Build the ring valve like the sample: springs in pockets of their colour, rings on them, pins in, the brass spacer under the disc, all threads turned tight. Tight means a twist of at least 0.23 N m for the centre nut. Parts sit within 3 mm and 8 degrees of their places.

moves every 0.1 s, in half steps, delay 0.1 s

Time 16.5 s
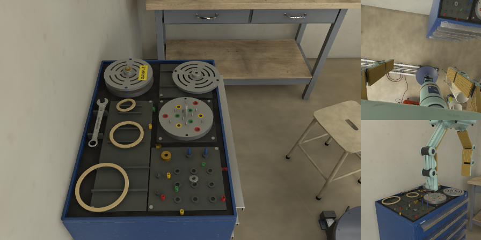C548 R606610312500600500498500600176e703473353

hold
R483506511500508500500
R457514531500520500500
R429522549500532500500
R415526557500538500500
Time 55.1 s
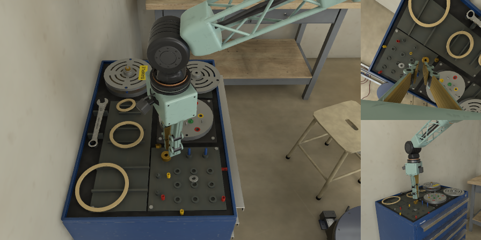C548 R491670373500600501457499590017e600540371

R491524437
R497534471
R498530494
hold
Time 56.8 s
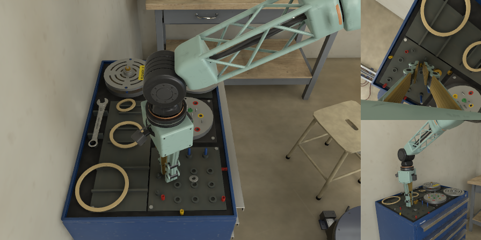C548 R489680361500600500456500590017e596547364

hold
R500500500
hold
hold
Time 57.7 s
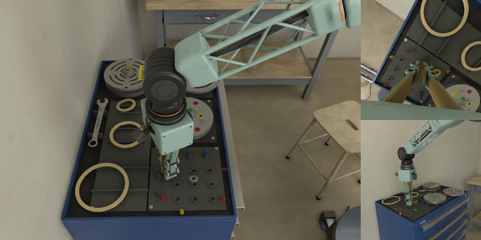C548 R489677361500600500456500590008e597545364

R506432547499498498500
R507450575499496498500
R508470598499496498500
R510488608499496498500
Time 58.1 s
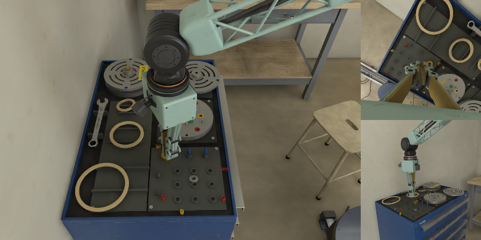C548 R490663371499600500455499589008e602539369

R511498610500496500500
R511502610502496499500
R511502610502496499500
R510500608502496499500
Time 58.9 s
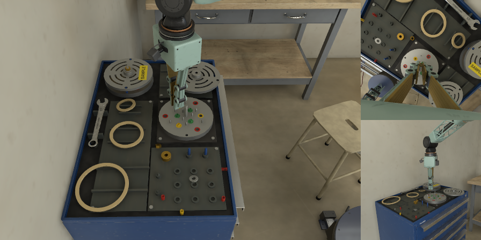C548 R494662416500600499449501586008e604539394

R505552548
R502554521
R500542506
R500522500
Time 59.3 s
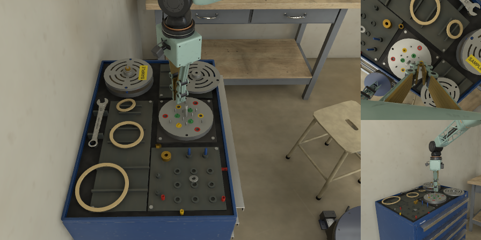C548 R496671428501600498448502586008e602545401

R500504500
hold
hold
hold
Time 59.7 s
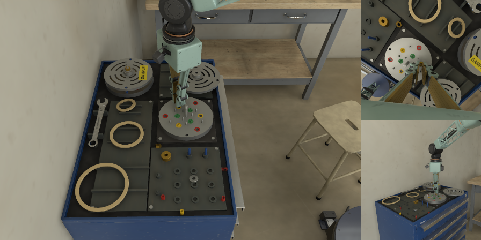C548 R495674428500600500448500586008e602545401

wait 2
R500506500
R500510500
R500512500
R500510500
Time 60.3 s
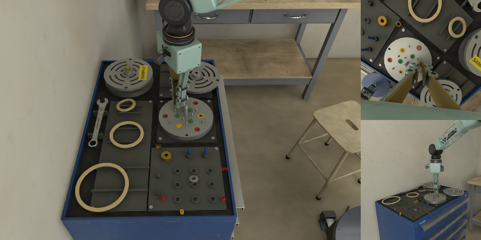C548 R495675428500600500449501586008e601546401

hold
hold
hold
R500502500
R500506500501498502510
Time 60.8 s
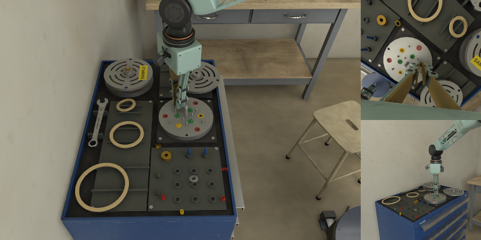C548 R495676428500600500449500586008e601546401

R500506500501498502505
R500502500500500500500
hold
hold
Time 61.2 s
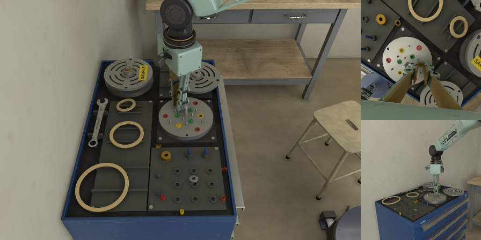C548 R495677428500600500448500585014e601546401

hold
R500494500
R500472500
R501446497
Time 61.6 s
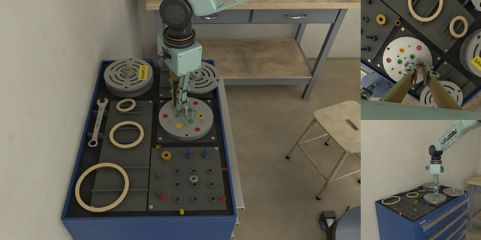C548 R496677428500600500448500585014e601546401

R504426488
R511426469500500500503
R522448439
R532474411
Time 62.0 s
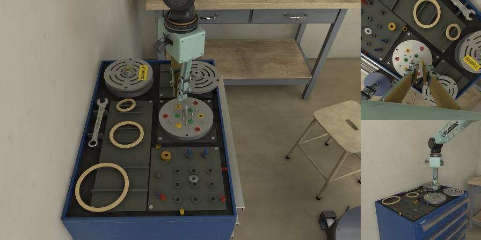C548 R497662424499600500448500586016e605539399

R536494394
R540498393
R540498393
R538500393
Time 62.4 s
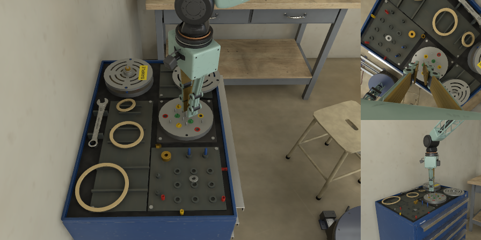C548 R505660402499600501448499585017e611528387

R538500393
R538498393
R538500393
R536500394
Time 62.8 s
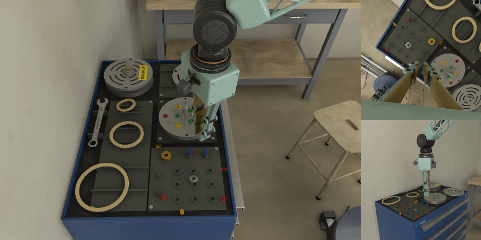C548 R513660380498600501448498586017e617520375

R536500394
R538500393
R538510398
R534522404
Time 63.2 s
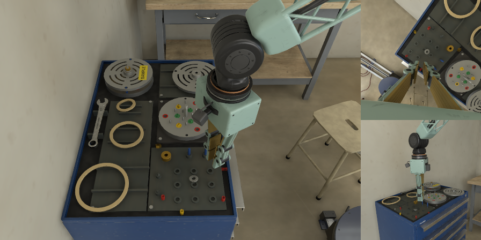C548 R521661357499600501448498586017e622515363

R526540427
R518554454
R507560480
R503554492
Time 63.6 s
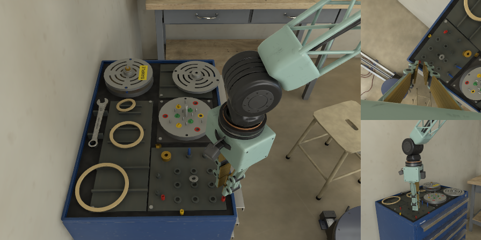C548 R526670344499600501448499585017e622515354

R501534497
R500514500
hold
hold
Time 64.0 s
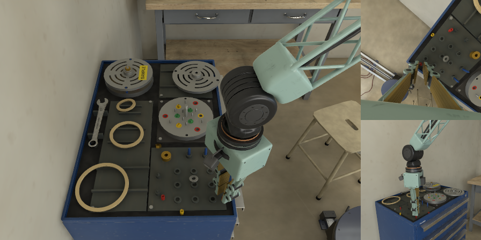C548 R526676343500600500448500585017e619518354

hold
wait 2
R500514500
R500526500
R497528499
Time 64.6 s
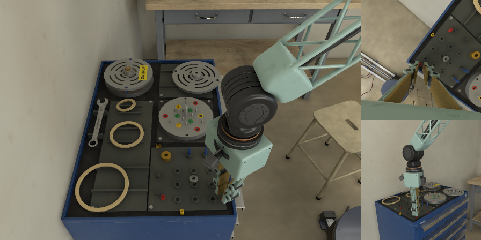C548 R526676343500600500448500585017e619519354

R498516501
R500504500500500500500
hold
R500500500500500500483
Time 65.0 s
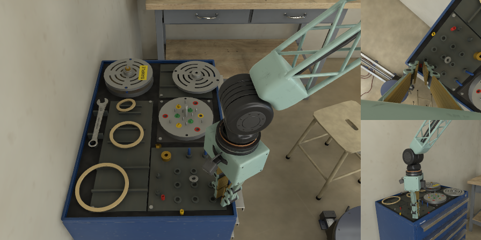C548 R526680343500600500448500585017e617521354

R500500500
hold
hold
hold
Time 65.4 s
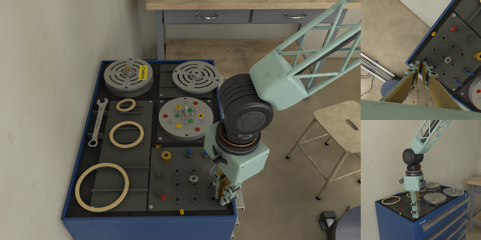C548 R526680343500600500448500585009e617521354

hold
R500496500
R499478503
R499456507
R494442528
R486444551
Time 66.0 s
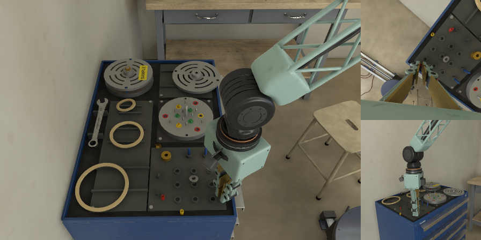C548 R526676344500600500448500585008e619519354

R477464576
R475484592
R472502600
R474502599
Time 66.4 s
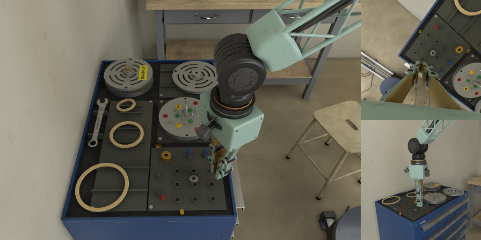C548 R522668358500600499448501585008e620517362

R472500600
R474500599
R474502599
R473502598
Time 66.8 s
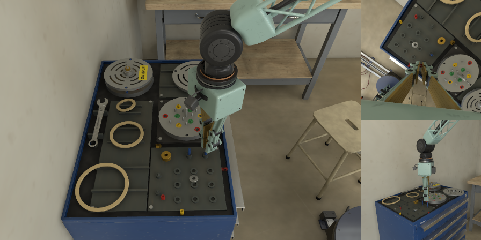C548 R516668379501600499448501585008e616521374

R474506595
R478514587
R485528558
R494534526
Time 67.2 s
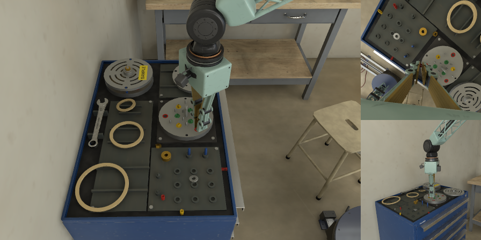C548 R511669399501600499448502585008e612526385

R498526505
R500510500
hold
hold
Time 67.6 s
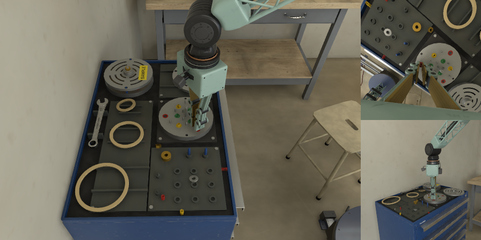C548 R510674402500600500448500585008e611529387

hold
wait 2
R499506498
R499512498
R500514500
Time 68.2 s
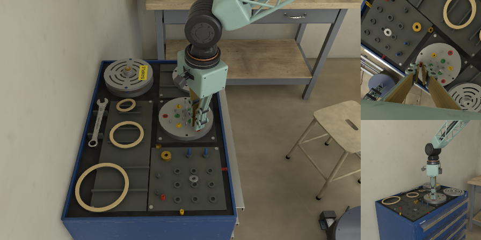C548 R510674402500600500448500585008e610529387

R500510500
R500506500
hold
hold
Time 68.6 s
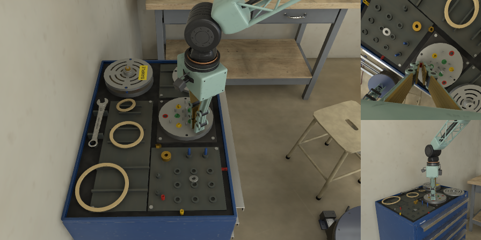C548 R510676402500600500448500585008e610530387

hold
R500502500
R500504500500500500510
R500504500500500500505
hold
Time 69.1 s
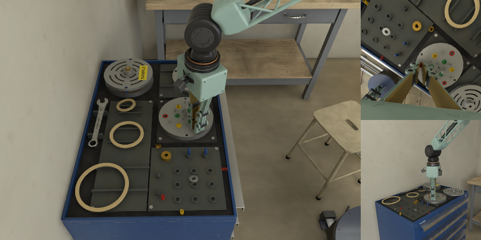C548 R510677402500600500448500585010e610530387

hold
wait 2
R500496500
R498476496
R495454489500504500504
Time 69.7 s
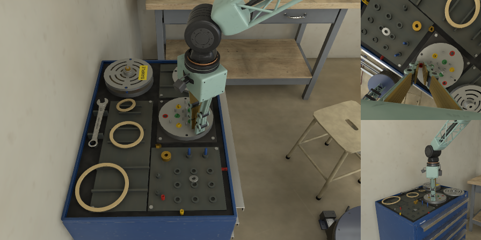C548 R510677402500600500448500585014e610530387

R485446465500520500500
R474456437500540500500
R464478413502554499500
R461494401501558497500
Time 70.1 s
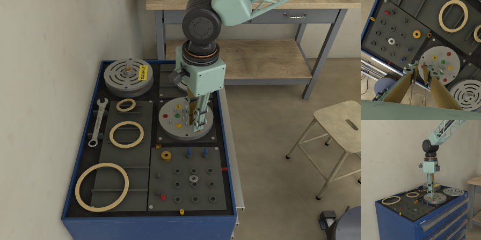C548 R507667395499600500461500592018e611527383

R457502396499560498500
R456502399498560501500
R459500400499560503500
R458502398499560503500
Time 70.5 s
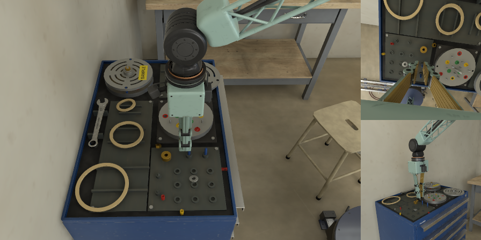C548 R499666375501600501504499600018e606533371

R460502398498560501500
R460504402498560501500
R464516413499554503500
R470530428497546503500
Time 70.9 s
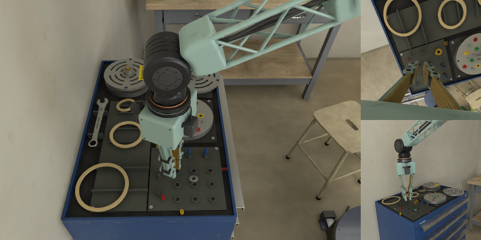C548 R490666354501600501546499589018e600541359

R482542456497526503500
R491544482
R497530497
R499514503498500501500
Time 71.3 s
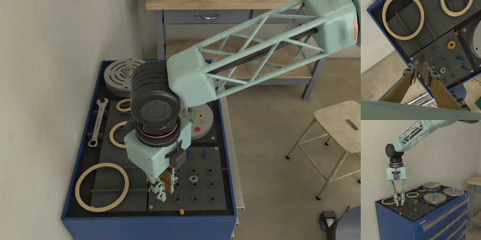C548 R486674343501600501564499577018e596548353

hold
hold
R500500500
hold
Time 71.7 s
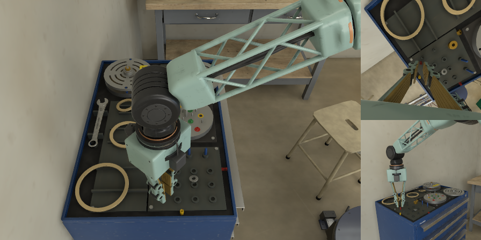C548 R486676343500600500564499577018e596549354

hold
R500514500
R500526500
R500528500
R502516499
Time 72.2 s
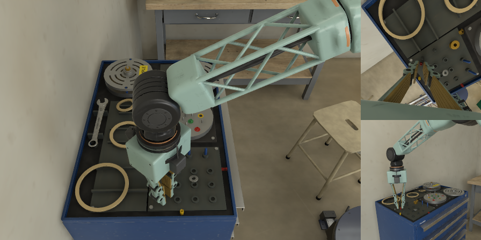C548 R486679343500600500564500577018e595550354

hold
hold
hold
R500500500500500500482
hold
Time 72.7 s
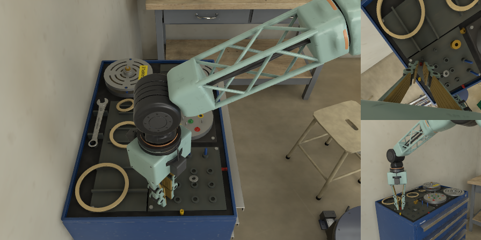C548 R486680343500600500564500577018e595551353

hold
hold
hold
hold
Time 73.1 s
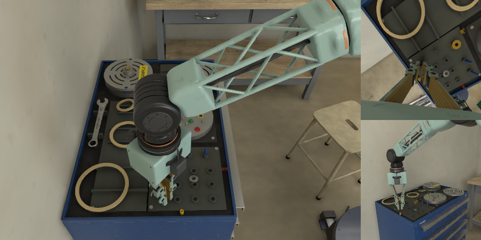C548 R486681343500600500564500577009e595551353

R498496501
R500476504
R500454515
R500448548
R498462579
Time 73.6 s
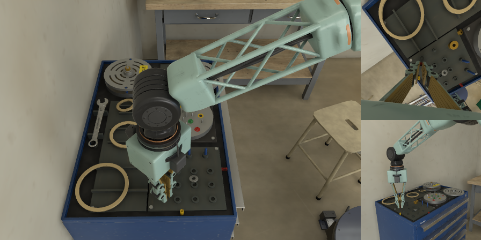C548 R486676344500600500564500577009e596549354

R498486600
R499496608
R498500611
R498500611
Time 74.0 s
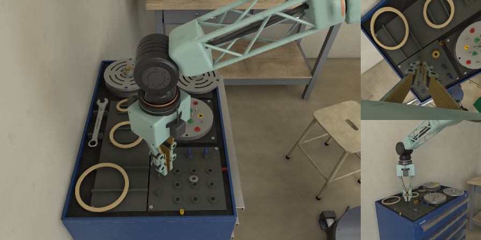C548 R486671363500600499564500577009e597546365

R498500611
R498500611
R499500608
R499502608
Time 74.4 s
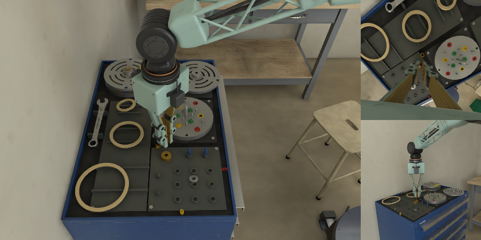C548 R485671387501600499564500577009e596547378

R498502611
R498502605
R500512578
R499520550
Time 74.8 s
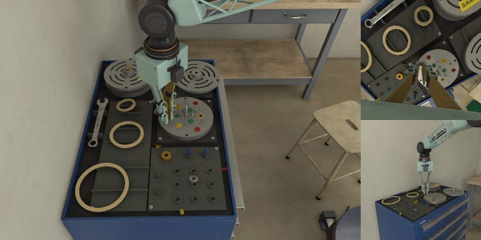C548 R485671409501600499564500577009e596551391

R500520522
R500508506503500501500
hold
hold
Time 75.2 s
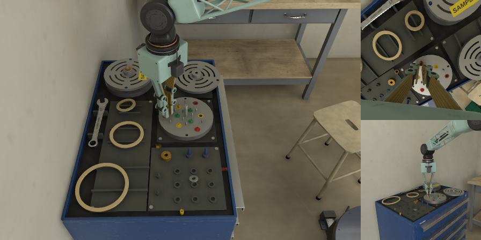C548 R485674416500600500564500577009e595553395

hold
hold
hold
R500506500
R500512500
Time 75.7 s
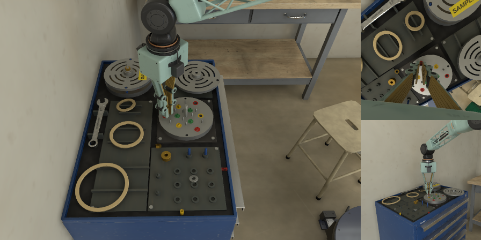C548 R485674416500600500564500577009e595553394

R500514500
R500510500
hold
hold
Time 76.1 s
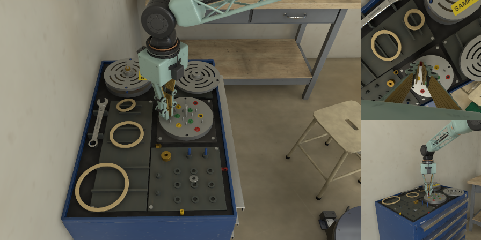C548 R485677416500600500564500577009e595554394

hold
R500502500
R500506500500500500510
R500504500500500500505
hold
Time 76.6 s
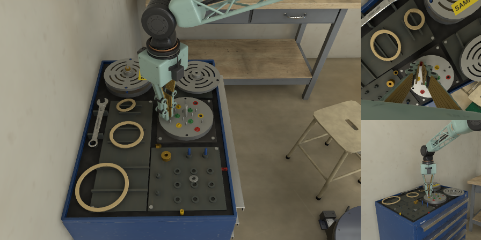C548 R485677416500600500564500577010e595554394

hold
hold
hold
R499496498
R500474496
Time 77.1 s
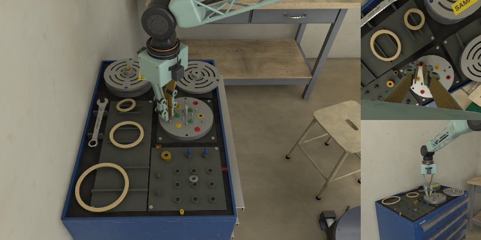C548 R485677416500600500564500577014e595554394

R502452488500500500503
R508450456
R513470417
R516488392
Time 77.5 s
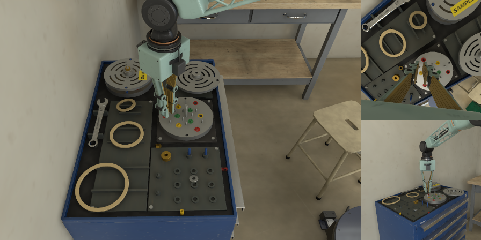C548 R486669410500600500564501577017e597549392

R520494386
R518500387
R519500384
R518500387
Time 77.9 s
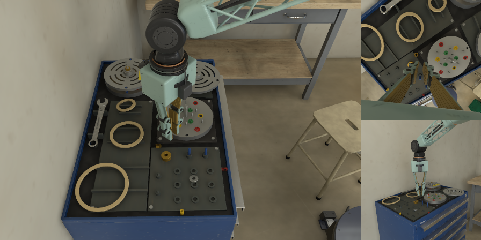C548 R490668386500600501564500577017e600542379

R518500387
R518500387
R517500385
R518498387
